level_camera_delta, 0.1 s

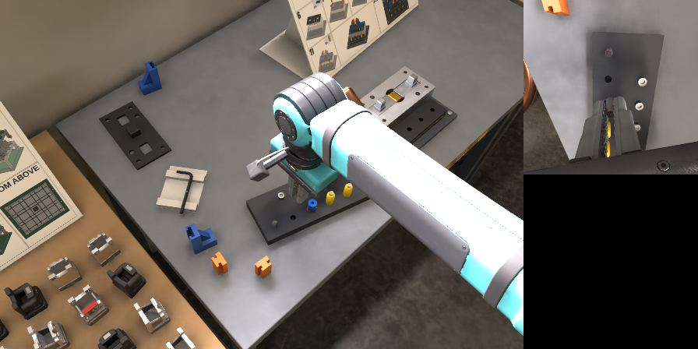R 67 719 426, -1 100 1, -67 -1 75, 9. Camera 823, 0 84 54, 100 0 0

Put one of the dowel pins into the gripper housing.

R525462537500500500491
